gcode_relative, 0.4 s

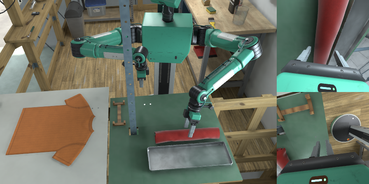R 462 -131 1050, 0 -1 -100, -99 -17 0, 20. L 719 143 972, 37 -15 -92, 92 17 35, 82. Base. Camera 1506 6 1984, -72 -11 -69, -12 99 -3

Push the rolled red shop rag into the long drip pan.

T1 G91 G1 X0.1 Y-0.3 Z0.1
T2 G91 G1 X5.3 Y-2.8 Z-14.2
